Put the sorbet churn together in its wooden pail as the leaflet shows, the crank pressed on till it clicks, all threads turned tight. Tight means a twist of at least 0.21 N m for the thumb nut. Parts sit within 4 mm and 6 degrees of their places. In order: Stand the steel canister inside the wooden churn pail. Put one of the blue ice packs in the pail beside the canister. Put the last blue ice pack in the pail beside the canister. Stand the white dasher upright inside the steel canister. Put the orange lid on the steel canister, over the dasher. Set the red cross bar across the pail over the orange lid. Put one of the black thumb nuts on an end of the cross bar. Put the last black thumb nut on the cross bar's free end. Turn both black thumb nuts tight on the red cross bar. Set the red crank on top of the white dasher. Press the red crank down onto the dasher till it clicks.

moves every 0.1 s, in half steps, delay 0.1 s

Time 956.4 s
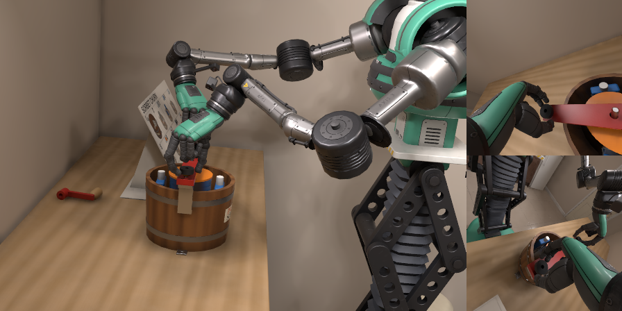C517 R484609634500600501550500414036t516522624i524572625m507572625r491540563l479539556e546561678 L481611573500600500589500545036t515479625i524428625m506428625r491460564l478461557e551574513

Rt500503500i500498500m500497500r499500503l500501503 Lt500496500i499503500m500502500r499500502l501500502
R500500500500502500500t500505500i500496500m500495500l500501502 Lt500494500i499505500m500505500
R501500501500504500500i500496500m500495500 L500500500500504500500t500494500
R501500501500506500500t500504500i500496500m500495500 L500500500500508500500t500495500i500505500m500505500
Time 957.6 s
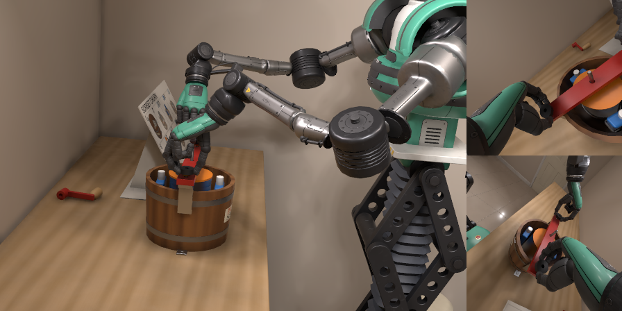C517 R484609634501600501485501401024t515528624i524567625m506568625r490540562l479540555e559569692 L481611572500600499598499479023t516472624i523433625m506434625r490460562l479460556e556568499

R500498500499604501500t502516495i499492498m499489496l500500498 L499498501501604501500i499510497m500508497r500499497l500500498
R500498500499600501500r500501497l500500498 L499496501501602501500
R500498500499602501500r500501497l500501498 L499496501503602500500r500499498l500499498
R500498500500606500500m500490496 L499496501503606500500
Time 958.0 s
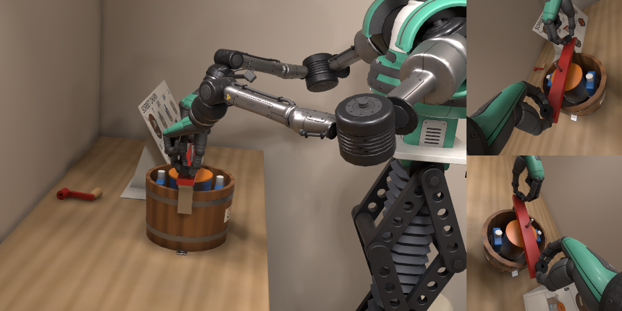C517 R484609634501600500417501445023t515529624i524566625m506567625r490540559l479540553e570573699 L481611572500600499550499413023t515472624i524433625m507434625r490459558l479460553e554561497

R500498500500612500500e487530457 L500496503501612501500
R500498500500606500500r500501499l500501499 L500496503501606501500i499509498r500499499l500499499
R501496501501580501500 L500496503501580501500
R501496501501556501500 L503496503500556500500
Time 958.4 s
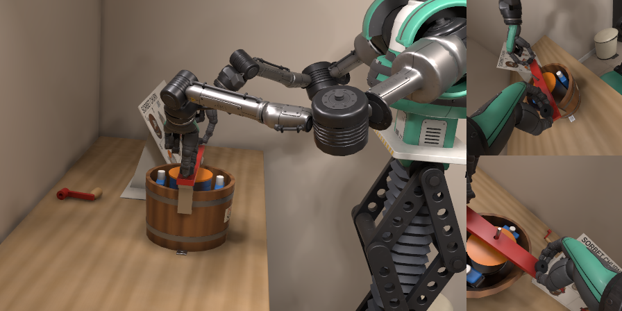C517 R484609634501600499401501514023t515528624i524566625m506567625r490541557l478542551e567579690 L481612572500600500480500402023t515472624i524434625m507434625r490459557l478459552e544560510

R501496501500542500500t501514496r500501499 L503496503499542501500r500499499
R501496501500540500500t501512497i499494499m500492497 L503496503499540501500
R501496501500540500500t501511498i499495499r500501499 L503496503499540501500e475480538
R501498501500534500500t501513496i499494498 L501496501500534500500
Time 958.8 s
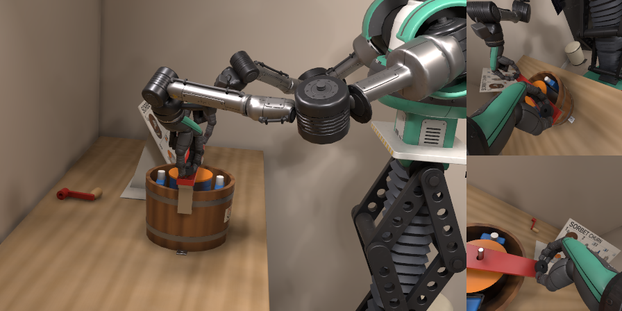C517 R484609634500600499409500541023t515528624i524566625m507567625r490542556l478542551e565581685 L481612572500600501454500411023t515472624i524434625m507434625r490458556l478458551e540559516

R501498501501518499500t501513496 L501496501500520500500
R503498503501506499500t501512497i499496499m499493498
Rt502514497i499495499
Rt502516496i498494499m499491497
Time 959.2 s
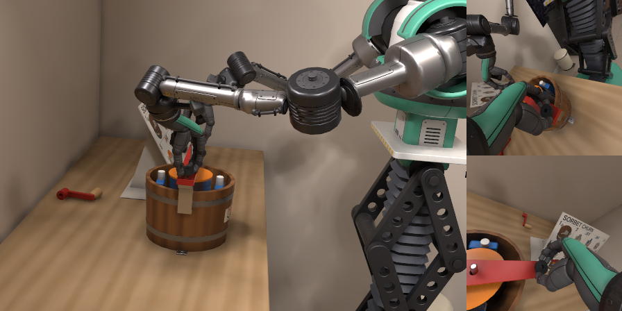C517 R484609634500600499416501554024t515527624i524566625m507567625r490543556l478542551e563582680 L481611572500600501440501420023t515472624i524434625m507434625r490458556l478458551e538557521

R503498503500498500500t501514496i499494498m500492497 L503496503499498501500t500485496i499508498m499506498
R503498503500484500500t500506499i500497499m500497499 L501496501499484501500t500494498i499503499m500502499
R503498503500464500500t499499500i501500500m500501500 L503496500500464500500t500501500i500499500m500499500e518504458
R503498503500430500500t499499500i500501500e522480561 L503496500500432500500t500501500i500499500
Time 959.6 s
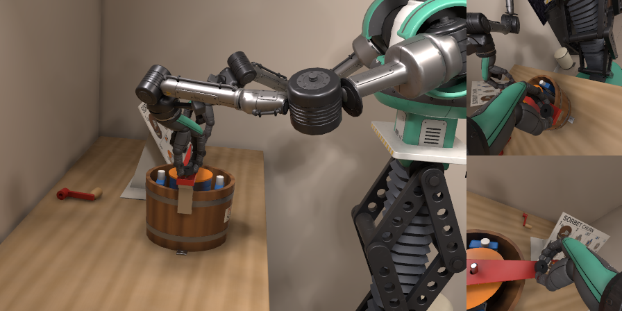C517 R484609634500600499413501549025t516527624i524566625m507567626r490543556l478542551e564581683 L481611572500600500446500416025t515473624i524433625m506433625r490458556l478458551e539557517

R503498503500402500500t499498500i500502500m500502500 L503498500499404499500t501501500i500498500m500498500
R503500503500386500500t499498500i500503500m500503500 L504500499499388499500t501501500i500497500m500498500
R503500500500382500500t499497500i500504500m500504500 L503500497501384499500t501504500i500495500m500495500
R501500499499386501500i500503500m500503500 L501502499503388500500t500504500i500497500r500502503l500500503
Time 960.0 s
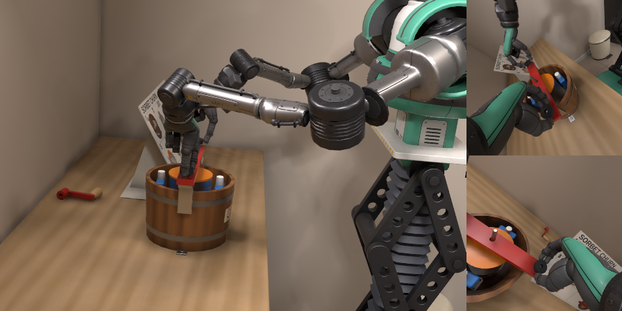C517 R484609634501600501400501495029t516525625i524570625m507569626r490543556l478542551e569577694 L481611572500600499499499400029t515475624i524431625m507431625r490458556l478458551e547559504

R500500500497392500500 L503504500501392501500m500498500r500502506l501502505e546516459
R499500501497394500500t500499500m500501500r500500503l500498504 L503502503500394500500r500502505l500501503e541548488
R499500501497390500500t500499500i499500500r500499503l500499503 L501500501500390500500l501502504e531560512
R499500501497386500500r500498507l501498506 L500500500500386500500r500500502l500501504
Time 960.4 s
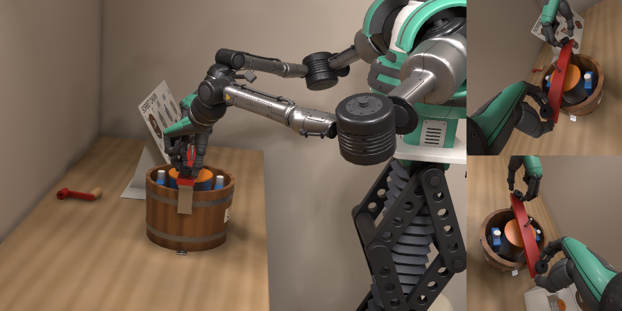C517 R484609634501600501431502427035t515522625i524572625m507572626r490543556l478541552e568570700 L482611572500600499569499427036t515479624i524428625m507428625r490460561l478460555e557563495

R497498500497382500500r500499503l501500503 L497500500499382501500r500500502l501501503
R499500499500380500500r500500502l500500503 L497502500499380501500r500500502l500500502
R499500499500380500500r500500502l500500502 L499502499499380499500r500500502
R499498499500398500500 L499500499499396499500r500500502e464522578
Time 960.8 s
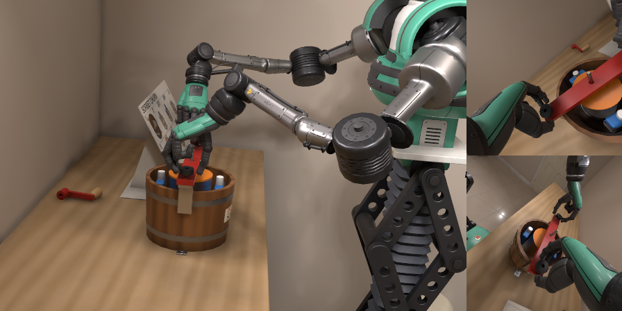C517 R484609635500600501506501400036t515522625i523572625m507572626r490541561l478540557e555566689 L482611573500600501600500499036t515479624i524428625m507428625r490460564l479461559e557573504

R500498497500440500500 L501500499497440500500
R501498499r500500502l500500501 L501500499497478500500
hold
Rr500500502
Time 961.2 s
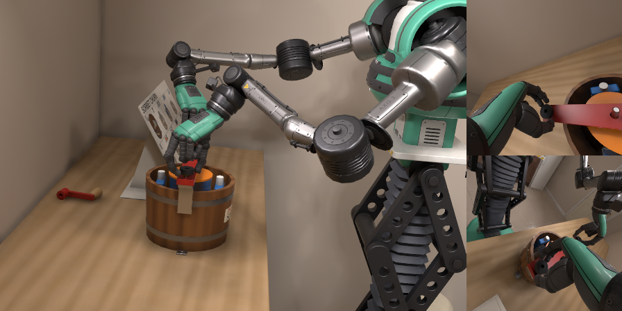C517 R483609634500600500551500414036t515522625i523572625m507572626r490541564l478540558e546561679 L481611573500600501589500545036t515479624i524428625m507428625r490460565l478461559e552576514

Rr500499501l501499501
hold
R499502501
R499502501 L499500499
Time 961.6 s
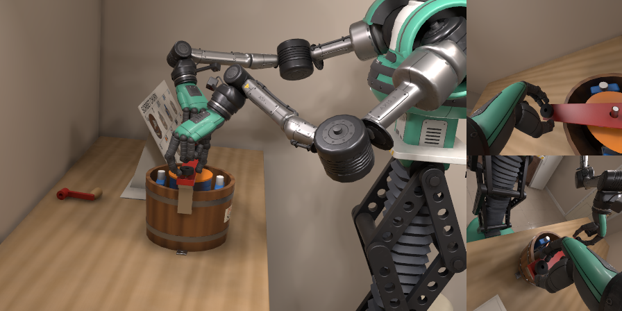C517 R484609634500600500550500414036t515522625i523572625m507572626r490540566l479539560e546561679 L482611573500600500589500545036t515479624i524428625m507428625r490460565l478461559e552576514

hold
hold
R500500500500502500500t500502500i500499500m500497500 L500500500500502500500t500498500i500502500m500501500
R500500500500504500500t500505500i500495500m500494500 L500500500500504500500t500495500i500505500m500504500
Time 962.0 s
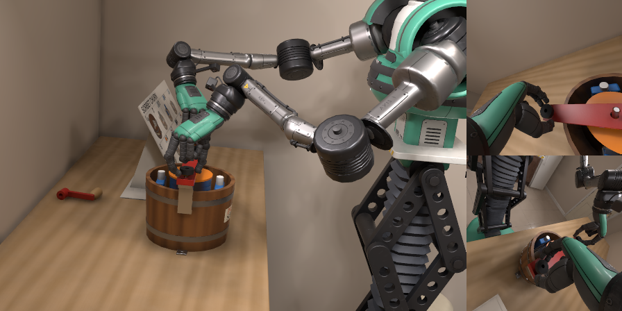C517 R484609634500600500550501414036t515522625i523572625m507572626r490540566l479539560e546561678 L481611572500600500589500545036t515479624i524428625m507428625r490460565l478461559e552576514

R500500500500506500500t500505500 L500500500500506500500t500495500i500505500m500504500
R500498500500510500500t500505500i500495500m500495500 L501498501500510500500t500495500i500505500m500504500
R500498500500520500500t500502499i500499500m500497499 L503498500500520500500t500499500i499501500m500499500
R500498500500534500500t500507498i500498499m499495498r500500499l500500498 L501500499500534500500t500493498i499503499m500502499r500500499l500500499
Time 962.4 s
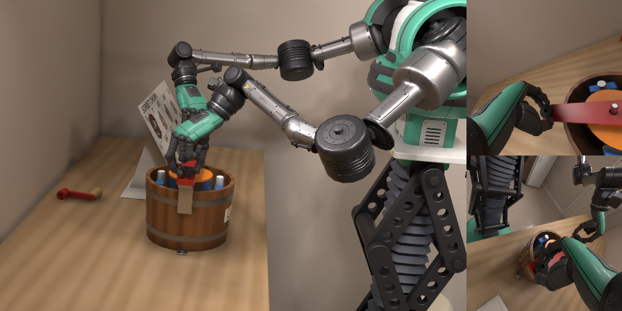C517 R484609634500600501545500411027t515526625i524568626m507568626r490540566l479539560e547561679 L481611573500600500592500539027t515475625i524433626m507432625r490460565l478461559e553576513

R501500501500566500500t501512497i499496499m499493497r500500497 L500500500500566500500t500488497i499506498m500504498r500500497l501500497
R501500501500598500500t502513497i499495499l501500497 L500500500500598500500t500487496i499507498m499505498e526466429
R501498501499616501500i499494499m500492497r500500497 L501498499500616500500t500486496i499507498m499505499r500500497l501499497
R501498501499618501500t502514496i499493498m500491497r500500497l501501497 L501498499501618501500t501485496i499508498m500506499r500500497l501500498
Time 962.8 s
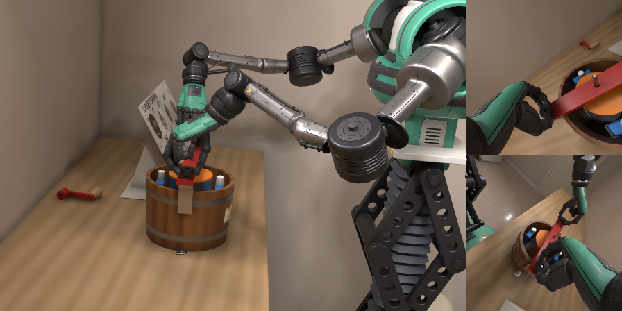C517 R484610634501600501495501400024t515528624i523567625m506567626r490540563l479539557e555566689 L481611572501600499599499489024t516473624i524433625m506433624r491460563l479461557e556572504

R501498499499612501500t501515496i499492498m500490497r500500497 L499498499501614501500t500485496i499510498m500507498l500500498e502454459
R501498499499608501500t501516495m500489496r500500497l500500498e549522528 L499498499501608501500t500484495i499511497m500508497r500500497l500500498
R500498500499604501500i499492498r500500497l500500498 L499496499503604500500l500500498
R501498501499604501500l500500498 L499496499503604500500
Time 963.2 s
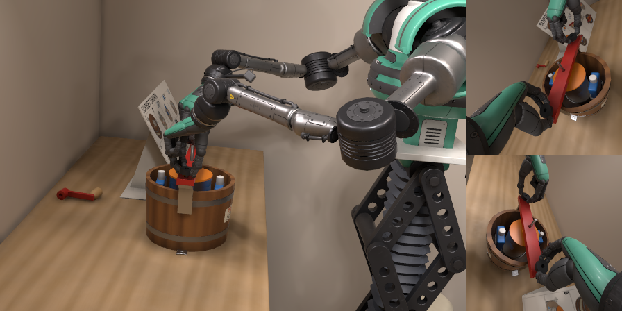C517 R484610634501600500421501439023t515528624i524567625m507567626r491540559l479539554e569572699 L481612572500600499556499417024t516472624i524433625m506433624r491460559l479460554e556563496

R500498500500608500500t502516495r499501498l500501498 L500496500503608500500r499499498l500499498
R500498500500614500500 L499496501501614501500
R500496500500618500500 L499496501500618500500
R499496501500620500500r500501499l500501499 L499496501500620500500t500484496r500499499l500499499
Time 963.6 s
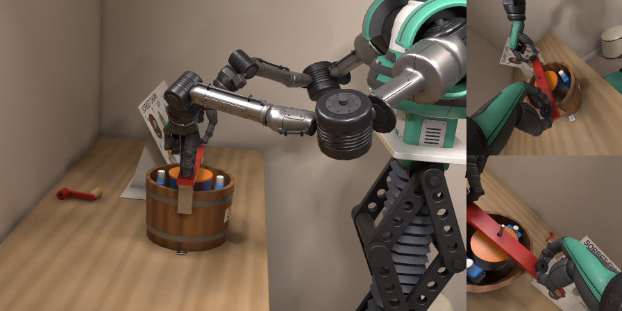C517 R484610634501600499401501512024t515528624i524567625m507567626r490541557l479540552e568579691 L481612572500600500482500402023t515472624i524433625m506433624r490459557l479459552e545562509

R500496500501600501500e462516425 L501496501500598500500e441462589
R501496501503556500500 L501494501500556500500
R501496501t501515496i499494498m499492497r500502499l500501499 Lm500507498r500498499
Rt501513497i499495499m499493498 Lt500486496i499509498m500506498
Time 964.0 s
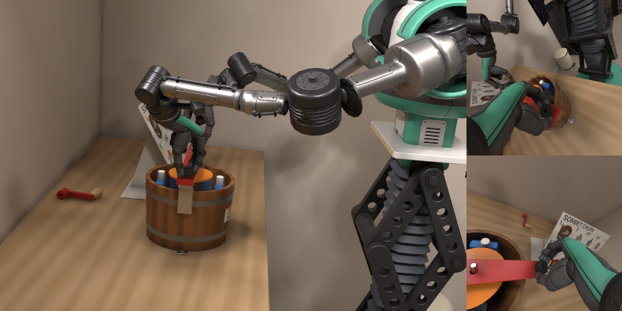C517 R484610634500600499416501554024t515527624i524566625m507566625r490541556l478541551e563581681 L481612572500600500441500420023t515472624i524434625m506434624r490459556l478458551e538557520

Rt501515496m499492497 Lt500483495i499510497m500507497
R501496501500496500500t501513497m500493498 L501496501500498500500t500487496i499508498m500506498
R501496501500482500500t500505499i500498499m500497499 L501496501500482500500t500495499i499503499m500502499
R503498503500460500500t500499500i500500499m500501500 L503496500500460500500t500501500i500499500m500499500
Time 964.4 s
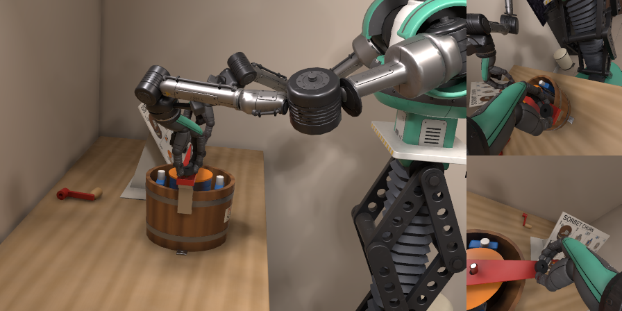C517 R484610634500600499414501551025t516527624i524566625m506567626r490543556l478542551e564581682 L481612572500600500444500417024t515473624i524434625m506433625r490457556l478458551e538557520

R503498503500428500500t500499500i500501500 L503496500500428500500t500501500m500499500
R501498501500400500500t499499500i500502500m500502500 L501498499500402500500t501501500i500498500m500498500e556518408
R501500501500386500500t499498500i500502500m500503500 L501500499500388500500t501502500i500497500m500498500
R503500500500384500500t499497500i500504500m500504500 L501502499500384500500t500504500i499496500m500496500
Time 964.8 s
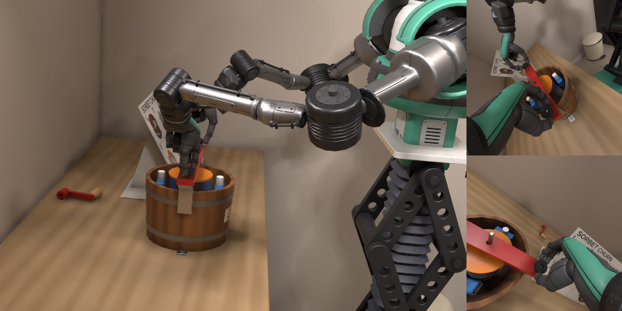C517 R484610634501600500400501503028t516525624i524569625m506568626r490543556l478542551e567578691 L481611572500600499492499400028t515474624i524431625m506431625r490457556l478458551e545560508

R501500499499388499500 L503502500501388499500t500504500m500498500r500501501
R500500500497392500500m500502500r500499501l500500501 L504502502503394500500r500503503l500501501e546524464
R499500501497392500500t500499500r500498503l501498503 L503502503501396501500r500502506l500502505e543556495
R497500503497388500500t500499500r500498506l501498506 L501502501500390500500m500499500l500501504e531566518
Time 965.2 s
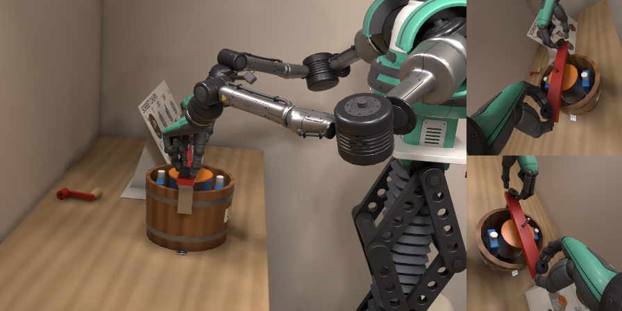C517 R484610634501600501426501433034t515523624i524572625m506572626r490542556l478542551e569571700 L481611572500600500563500422035t515478624i523428625m506428625r490459558l478459552e555562496

R497498500497384500500t500499500m500500499r500500505l500499503 L500500500500384500500r500500503
R497500500497382500500r500500503l501498503 L497500500500382500500r500500502l501502503
R499500499500382500500r500500502l501498503 L497502500499380499500r500500502l501501504
R497498497500382500500r500500502l501499504 L500502500499380499500r500500502l501501503e465532585
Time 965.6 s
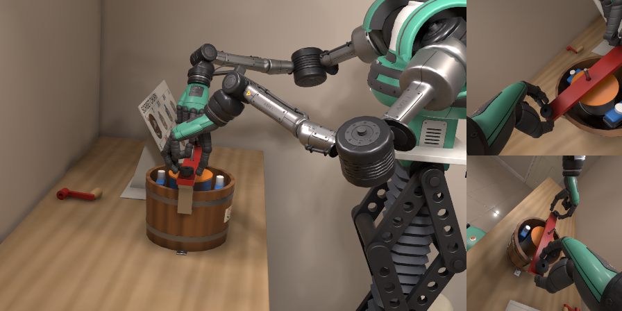C517 R484610635500600501497501400035t515522624i524572625m506572625r490541562l479539556e559567693 L481611572500600501600500490036t515478624i523428625m506428625r490460563l479461557e559573501

R499498499500402500500r500500502 L501502501497400500500r500500502
R500498500499444499500r500500502 L501500501497444500500r500500502l500500501
hold
R503498500r500499501
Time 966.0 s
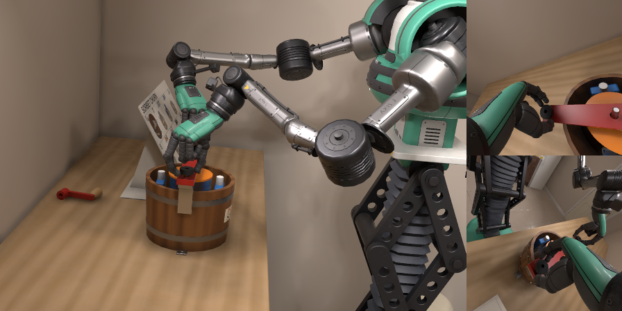C517 R483610634500600500550499414035t515522624i524572625m506572625r490541565l479539559e546561679 L481611573500600501589500545036t515479624i523428625m506427625r490460565l479461559e554578515

Rr500499501
hold
hold
R499502499501502501500t500505500i500495500m500496500 Lt500495500i500505500m500504500
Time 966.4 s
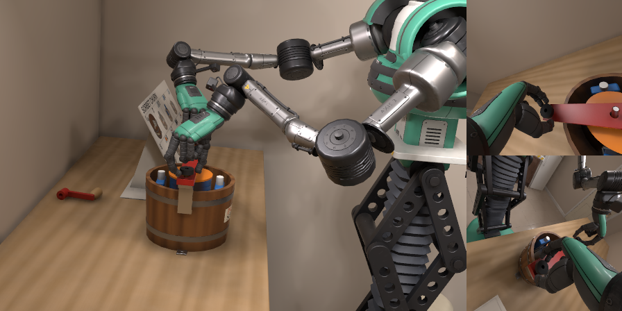C517 R484609634500600500550500414035t515522624i524572625m506572625r490540566l479539559e546561678 L481611573500600500589500545036t515479624i523428625m506427625r490460566l479461560e553578515

R500500500501504501500 L500500500500504500500
R500500500500506500500t500505500i500495500m500496500 L501500499500508500500i500505500m500504500
R500498500500510500500t500501500i500499500 L501500499500510500500t500496500i500504500m500504500
R500498500500520500500t500506498i499497499m500497499r500500499l500500499 L501498499500520500500t500498500i500502500m500501500
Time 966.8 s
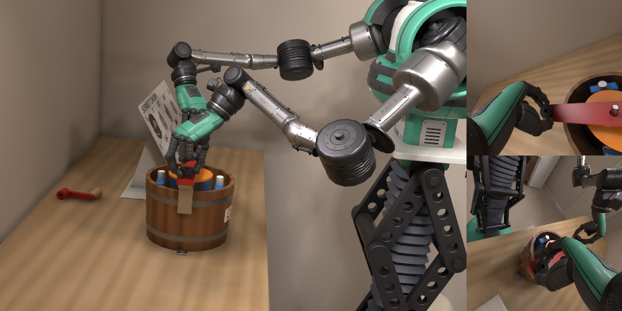C517 R484610634500600500547500412027t515526625i524568625m506568625r490540566l479539559e547561679 L481611572500600500591500541027t515474624i524432626m506432625r490460566l479461560e554578514

R500498500500534500500t501513496i499494498m500495498r500500497l500500498 L500498500500534500500t500493498i499504499m500502499r500500498l500499498
R501500501500566500500t502518495i499492498m500493497l501500497 L500500500500566500500t500492498m500502499r500500497l501500497e517476442
R503500500500598500500m500493497r500500497 L501500499500598500500t499490497i499505498m500503498l501499497
R503498500499616501500i499492498m499492498r500500497l501501497 L503498497500616500500t500489497i500505498m500504499r500500497l501499497
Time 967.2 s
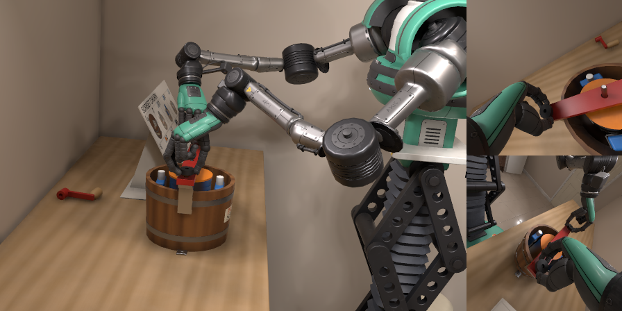C517 R484610634501600501506501400024t514529624i524567625m507568625r491540563l479539557e555566689 L481612573501600499600499499025t516473624i523433625m506433624r490460563l479461557e557574504

R501498499499618501500i499491498 L500498497501618501500t500487496i500506498r500500497
R501498499499614501500r500500497l500500498 L499496499501614501500t499487496i499508498m500506498l500500498e501454460
R501498499499608501500m500492497r500500497l500500498e547522527 L499496499503608500500t499486496i499509498m500508497r500500497l500500498
R501498499499606501500 L499496499503606500500l500500498
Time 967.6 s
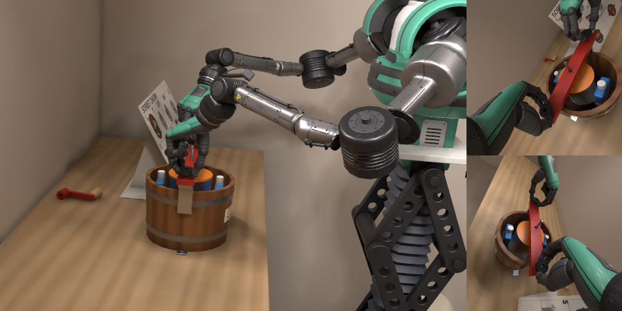C517 R484610634501600501440501420024t514528624i524567625m506567625r491540560l479539554e565569698 L481612572500600498576499435024t516471623i524433625m506432625r490460560l479460555e558568497

R500498500499606501500 L497496500503608500500t500485496i499510498r500499497l500499498
R500496500500610500500t503516495r499501498l500501498 L497496500501612501500l500499498
R500498500500616500500 L497496500501616501500
R500498500500620500500 L497496500501618501500r499499499l500499499
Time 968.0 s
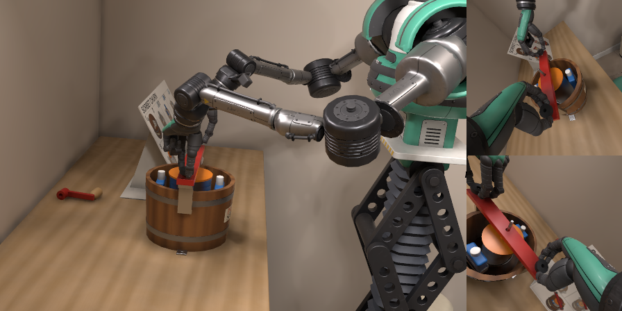C517 R484610634501600500402501483024t515528624i524567625m506567625r490540557l479540552e570575697 L481612572500600499511499401023t516472624i524434625m507433624r491459557l479459552e552564502

R499498501500620500500r500502499l500501499e461530416 L499496501500620500500e427460600
R500496500500596500500 L500494503501596499500
R500496500503552500500 L499494501501552499500r500498499
L501494501500516500500
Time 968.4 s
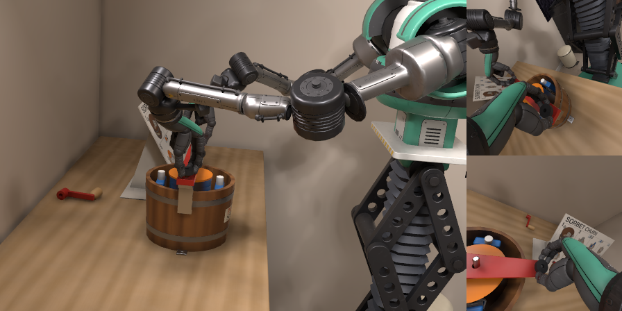C517 R484610634500600498415500552024t515528624i524567625m506567625r490542556l478541551e564582683 L481612572500600501443501418023t516472624i524434625m507433624r490458556l478458551e539559519

R501496501501502499500
hold
R501496501500496500500t502513497i498494498m500495498 L501496501500498500500t500488497i499507498m500506498
R501496501500480500500t501504499i499498499m500498499 L500496500500482500500t500496499i500502499m500502499
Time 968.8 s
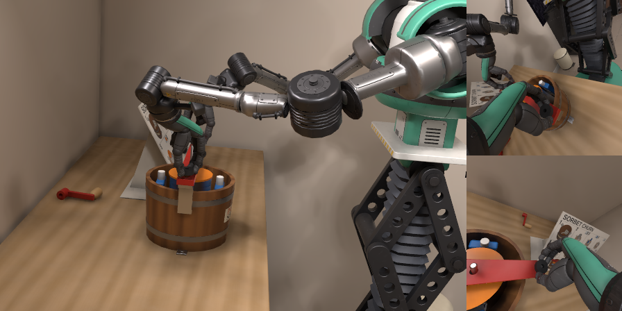C517 R484610634500600499416500554024t515528624i524566625m506567625r490542556l478541551e563582681 L481612572500600500441500419023t516472624i524434625m507433624r490457556l478458551e538558521

R501496501500458500500t500499500i500501500m500501500 L500496500500458500500t500501500i500499500m500499500
R501498501500426500500i501501500e522476561 L500496500500426500500t500501500i500499500m500499500e539516427
R500498500500398500500t499499500i501502500m500503500 L500498500500398500500t500502500i499498500m500498500
R500500500500384500500t499498500i500502500m500503500 L501500499500384500500t500502500i499498500m500498500
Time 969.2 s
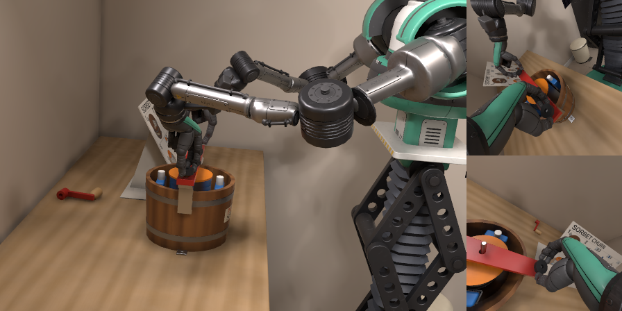C517 R484610634500600500402500520027t516526624i525569625m506568625r490542556l478541551e566580687 L481611572500600499474499404027t515474624i525432626m507431625r490457556l478458551e542560513

R501502499500382500500t499496500i500503500m500504500 L504502499501382499500t500503500i499497500m500497500
R501502501499384499500i500502500m500502500 L503500500503386500500i500498500m500499500
R500500503499388499500t500498500i500502500r500499502l500499501 L503502503503390500500t500503500i500498500r500501502l500501501e547532472
R497500503497390500500t500499500r500499504l500499503 L501502504501390499500m499500500r500502506l500500503e544564505
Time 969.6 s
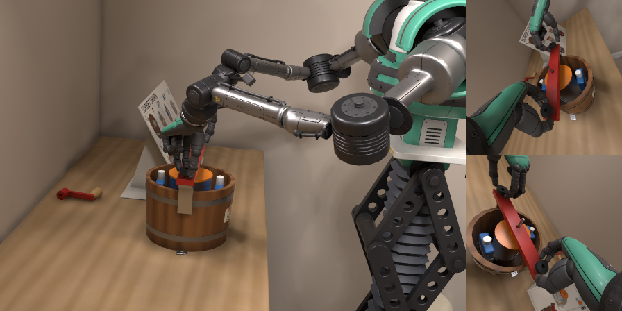C517 R484610634501600501418502443034t515523624i525571625m506572625r490542556l478541551e569572699 L481611572500600499551500414033t515476624i524429626m507429625r490457556l478458551e554562497

R497500503497388500500i499501500m500501500l501498506 L501502501500386500500r500502504l500501504
R499500501499384499500r500499506 L500500500500382500500m500499500r500503504l501503504
R499500499499382499500t500499500 L499500499500382500500r500502504l501502505
R499500496500382500500r500499504l500500502 L499502499499380499500
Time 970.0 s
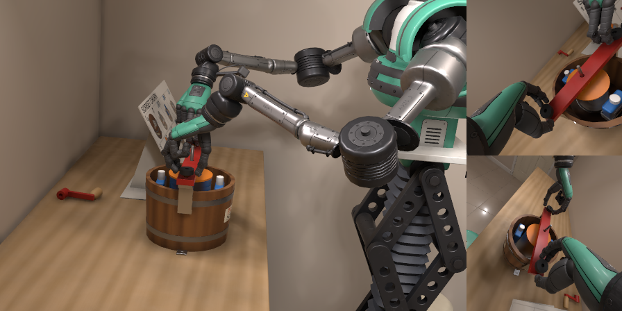C517 R484610635500600501483501401035t515522624i524572625m506572625r490541562l479539557e561568695 L481611572500600501597500476035t515478624i524428626m506428625r490460561l478461556e560573500

R499500499500382500500l500500502 L500502500499380499500e465534594
R500498500500412500500r500500502 L501502501499412499500r500500502l500500501
R500498500501458499500l500500502 L501502501496458498500l500500501
R503500500501490499500 L503502500496488498500r500499501
